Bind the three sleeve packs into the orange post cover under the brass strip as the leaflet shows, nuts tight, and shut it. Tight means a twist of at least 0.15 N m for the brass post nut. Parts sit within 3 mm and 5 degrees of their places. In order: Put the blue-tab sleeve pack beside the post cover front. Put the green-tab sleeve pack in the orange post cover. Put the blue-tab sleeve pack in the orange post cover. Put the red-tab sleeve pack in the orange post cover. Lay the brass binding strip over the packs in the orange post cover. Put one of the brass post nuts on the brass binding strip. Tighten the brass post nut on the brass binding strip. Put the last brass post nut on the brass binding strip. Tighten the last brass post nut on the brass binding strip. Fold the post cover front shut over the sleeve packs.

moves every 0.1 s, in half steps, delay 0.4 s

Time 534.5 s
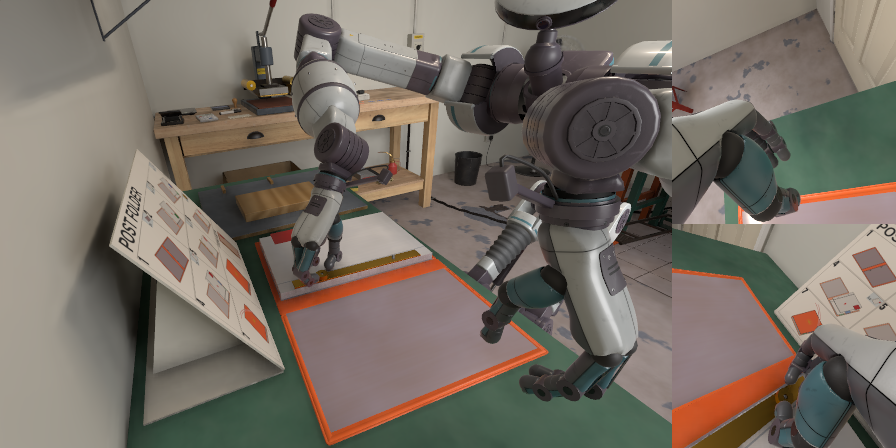C527 R488603393499600502452501412014t524534633i526583635m508555593e488498519 L549582323469590531445456571041t522472653i530412654m506411654e663529311

hold
R500500500t500502501i500497500e496512506
R500500500500502500500t500504500i501495500e493518511
R499502503500504500500t500504500i501495500e492522514
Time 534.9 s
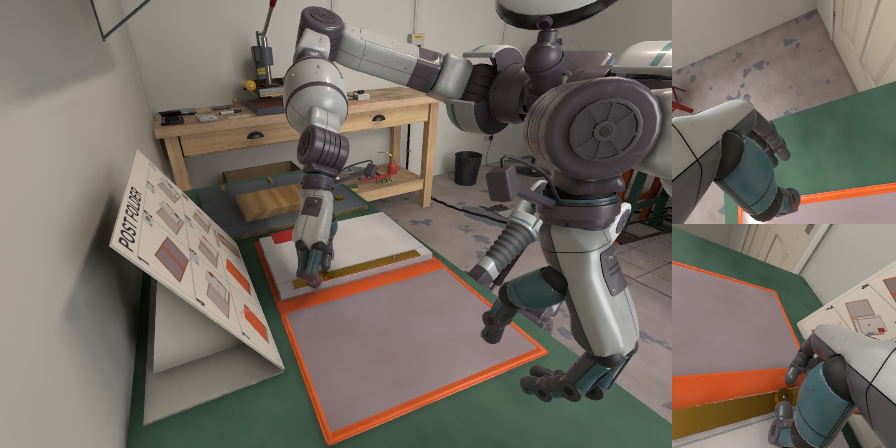C527 R488603392500600500470500405014t524534633i526583635m508555593e489496519 L549582323469590531445456571041t522472653i530412654m506411654e663529311

R501500502500504500500t500499500i501495500e493520511
R500500500500506500500t500498500i500495500e493520511
R499500498500510500500i500495500e493524509
R500502500500518500500i500495500e491532510
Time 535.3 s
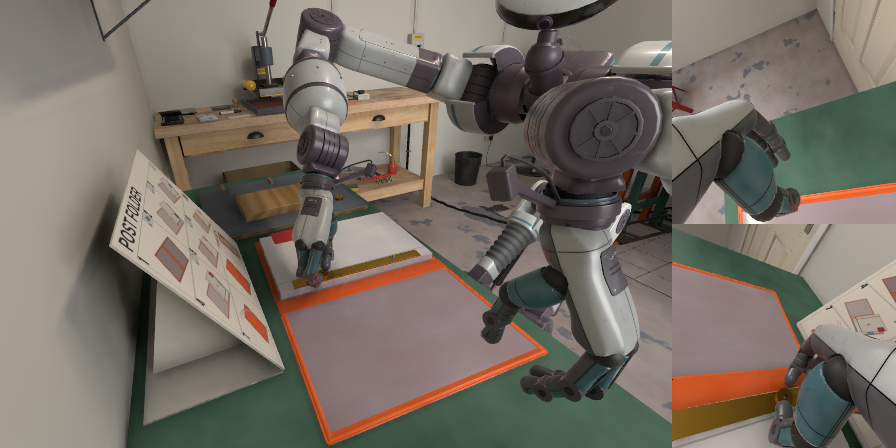C527 R488603392500600500469500405011t524536633i526579635m508555593e488499521 L549582323469590531445456571041t522472653i530412654m506411654e663529311

R501502502500528500500t500502499i500499499e491532505
R501502504500554500500t500504499i500498498m500500498e485558501
R501502504500582500500t500504499i501497498m500500496
R501502504500600500500t500504499i501495498
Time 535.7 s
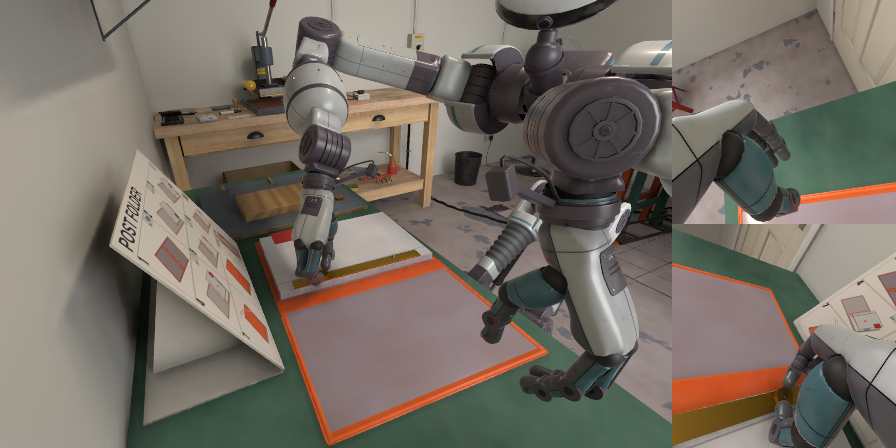C527 R488603392500600500463500407009t524535633i527574636m508555593e486504523 L549582323469590531445456571041t522472653i530412654m506411654e663529311

R504502500501606502500t500504499i501494498m500500496
R506502500503610501500t501506498i501493497m501500496
R506504500503612501500e513506380
R506504500504612500500t501507498i501492497m500500498
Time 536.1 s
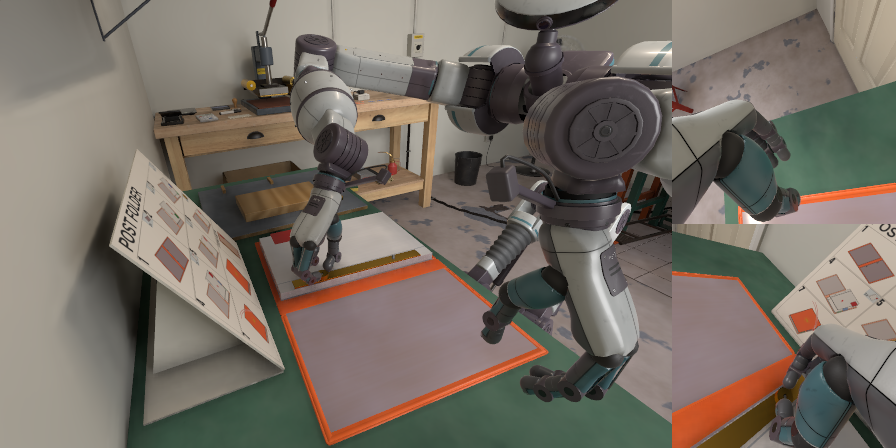C527 R488603393501600500426501432008t524537633i527575635m508555590e484512518 L549582323469590531445456571041t522472653i530412654m506411654e663529311

R506504498504610500500t501507497m500500498e522506387
R508506497504610499500t501508497i501491496m500500498e533484388 Le500500500
R507506495504612499500t502509497i502490496m500500498e546448389
R505504496504612499500e543462403
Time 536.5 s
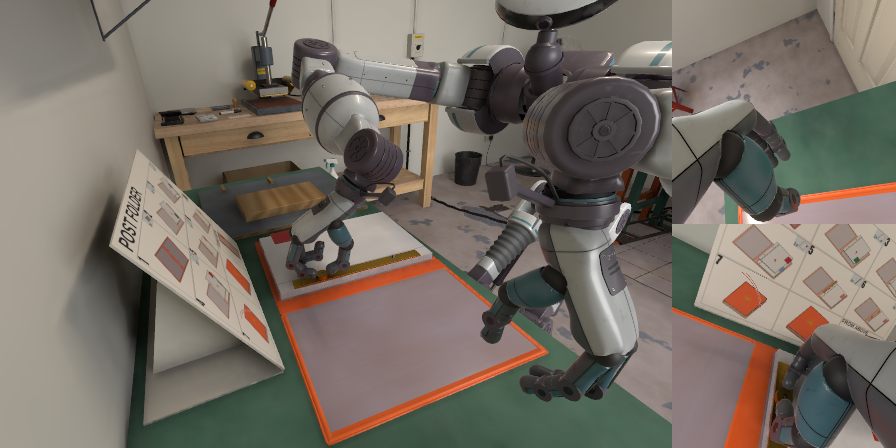C527 R488603394501600498400501506007t524537633i527575636m509555586e486514497 L549582323469590531445456571041t522472653i530412654m506411654e663529311

R504504494504612500500
R502506495504612499500t502510496i502488494m500500498e513534448
R502506493501610497500
R500506494501610497500
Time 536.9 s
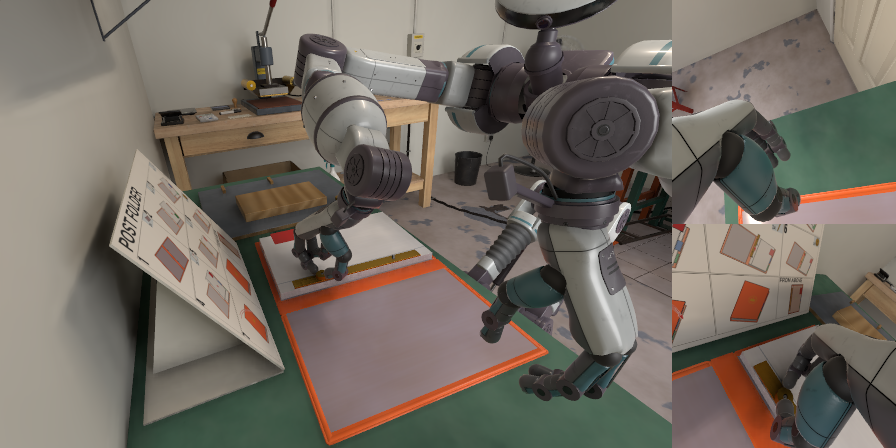C527 R489602394500600498435502576007t524537633i527575636m509555583e493508477 L549582323469590531445456571041t522472653i530412654m506411654e663529311

R500506494501612497500t501511495i502487493m500501498
R498506494501612497500e486534520
R498506494499612498500t502512495i503486493m500501498
R496506495499612498500e476516556
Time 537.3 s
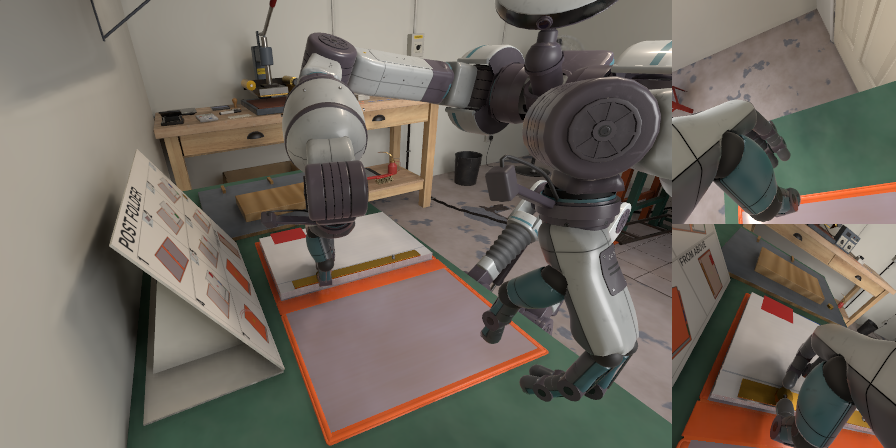C527 R490602393499600499509501600007t524538633i527575636m509555582e494516470 L549582323469590531445456571041t522472653i530412654m506411654e663529311

R496506495499612496500
R495506498499612496500e468516593
R494506500497612497500
R494504500497612499500
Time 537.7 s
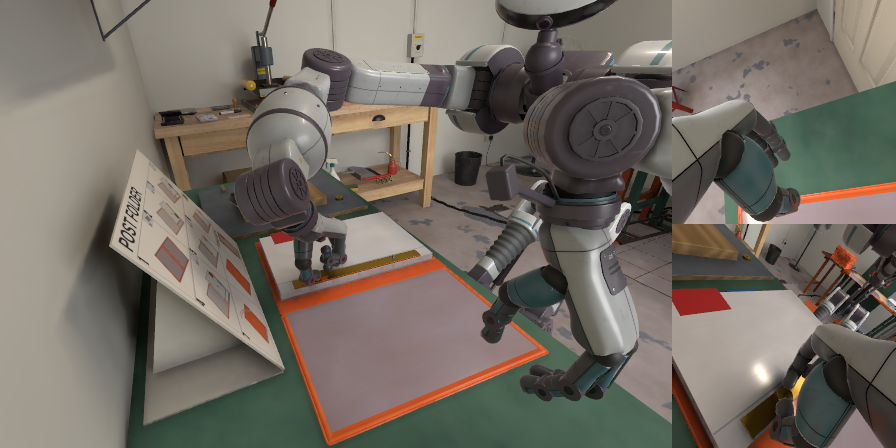C527 R490602392499600500578501562008t524538633i527575636m509556579e490521478 L549582323469590531445456571041t522472653i530412654m506411654e663529311

R494504500497610499500
R494504502497580497500
R497504503495538498500
hold
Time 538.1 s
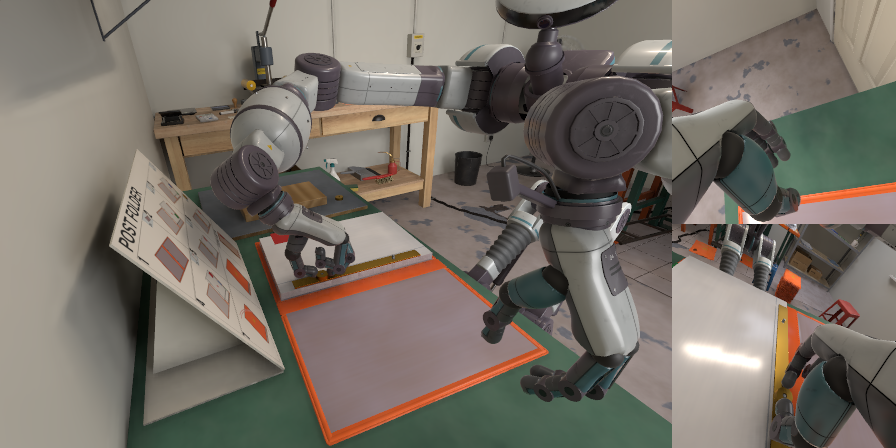C527 R490603392499600501599501487007t525538633i528575636m509556579e485521497 L549582323469590531445456571041t522472653i530412654m506411654e663529311

hold
R500500500500500500500
hold
hold
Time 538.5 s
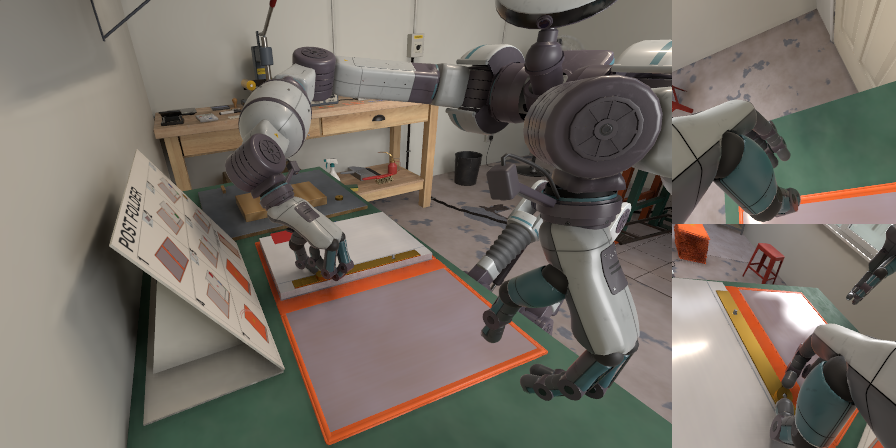C527 R489603392499600501583501444007t524538633i528575636m509556579e484518508 L549582323469590531445456571041t522472653i530412654m506411654e663529311

hold
hold
R498502501499498498500t501506498i501493497
R498504501499494498500t500499500i500499500
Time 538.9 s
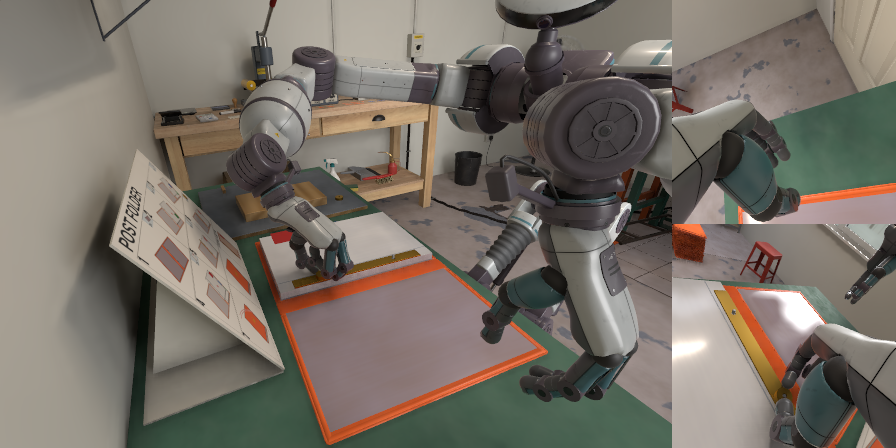C527 R489603392499600501583501444007t524538633i528575636m509556579e484518508 L549582323469590531445456571041t522472653i530412654m506411654e663529311

R500504500500488500500i500501500
R500502500498478501500
R500500500500444500500t500498500i500502500
R502496499501410502500i500502500
R504494499501392502500t500495500i500505499m500500501
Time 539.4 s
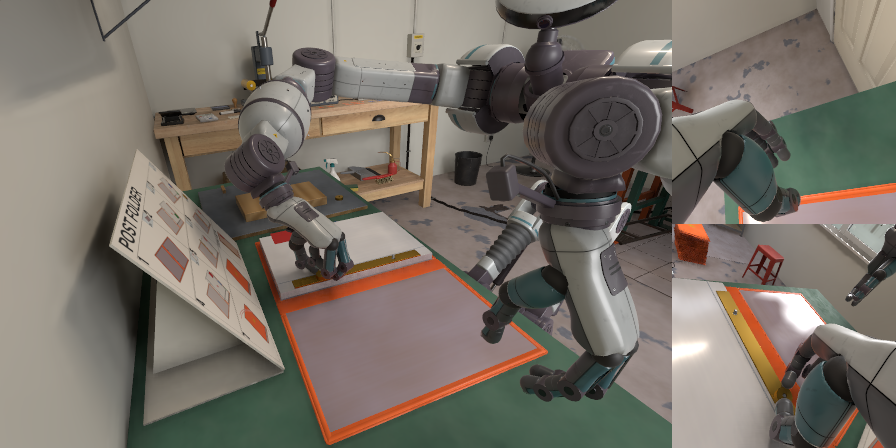C527 R489603392500600500585500448008t525537633i528575637m509556579e484519507 L549582323469590531445456571041t522472653i530412654m506411654e663529311

R504494499503388501500i498508499m500499506e527504388
R504496500503386503500t500498500i498506499m500498509
R504496500503386503500t500501500i499502499m500498509
R503498501503388503500m500500507e532472420
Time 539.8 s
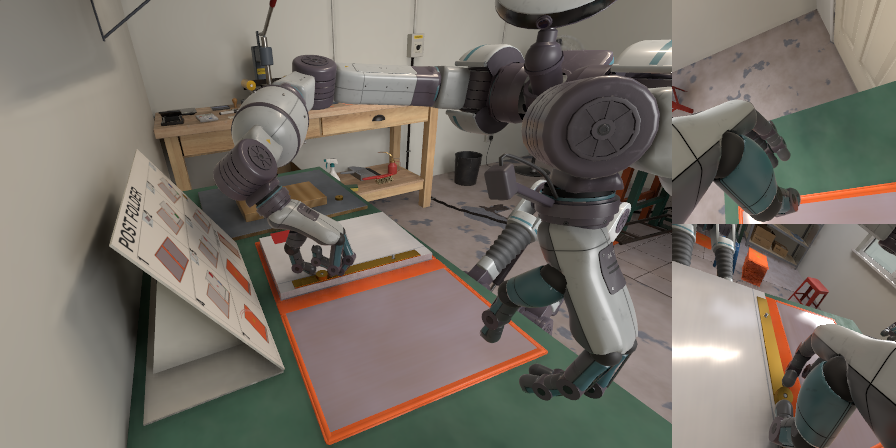C527 R489602392500600498600500500012t524535633i528578636m509556579e485524493 L549582323469590531445456571041t522472653i530412654m506411654e663529311

R502500499504388505500i500499500e534448432
R502498499504386505500m500501503e531444450
R501498502501386504500
R500498504501388504500e510456498
